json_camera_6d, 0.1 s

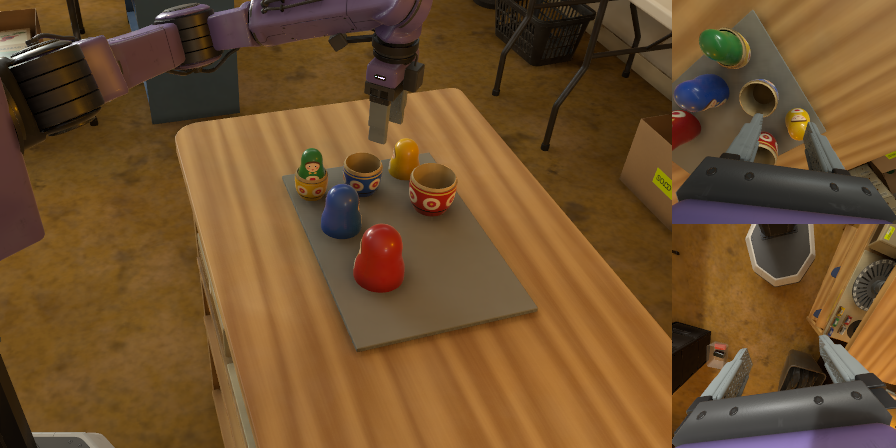R -347 116 632, -4 76 65, 69 -45 57, 94. L 81 -159 1196, -5 77 64, 44 -56 70, 58. Base. Camera 768, 4 -76 -65
{"right": {"position": [-0.347, 0.116, 0.632], "rotation": [-0.724, -0.470, 0.505, 0.689, -0.452, 0.566], "gripper": 0.094}, "left": {"position": [0.081, -0.159, 1.196], "rotation": [-0.895, -0.318, 0.312, 0.443, -0.558, 0.701], "gripper": 0.058}, "base": [0.000, 0.000, 0.000]}

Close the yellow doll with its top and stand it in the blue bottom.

{"right": {"position": [-0.347, 0.117, 0.632], "rotation": [-0.724, -0.471, 0.505, 0.689, -0.452, 0.566], "gripper": 0.094}, "left": {"position": [0.117, -0.158, 1.219], "rotation": [-0.895, -0.314, 0.316, 0.444, -0.568, 0.693], "gripper": 0.058}, "base": [0.000, 0.000, 0.000]}
